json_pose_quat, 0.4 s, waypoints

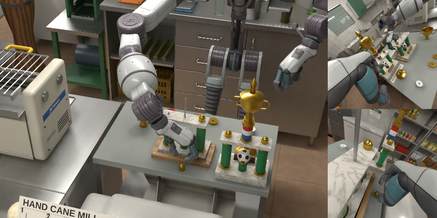R 816 -67 76, -15 1 -99, 13 99 -1, 29, tips 21 33 153, 33 83 155, 8 83 154. L 578 271 284, -1 0 -100, -86 51 1, 29, tips 24 -24 133, 24 -92 135, 9 -54 93. Base. Camera 2157 236 1273, -78 -22 -58, -27 96 0
{"right": {"position": [0.816, -0.067, 0.076], "rotation": [0.075, -0.068, -0.995, -0.001], "gripper": 0.029, "thumb": [0.021, 0.033, 0.153], "index": [0.033, 0.083, 0.155], "middle": [0.008, 0.083, 0.154]}, "left": {"position": [0.578, 0.271, 0.284], "rotation": [0.001, 0.495, -0.869, -0.003], "gripper": 0.029, "thumb": [0.024, -0.024, 0.133], "index": [0.024, -0.092, 0.135], "middle": [0.009, -0.054, 0.093]}, "base": [0.000, 0.000, 0.000]}

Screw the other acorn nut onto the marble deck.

{"right": {"position": [0.818, -0.065, 0.023], "thumb": [0.021, 0.034, 0.153]}, "left": {"gripper": 0.030, "thumb": [0.024, -0.023, 0.134], "middle": [0.009, -0.055, 0.092]}}
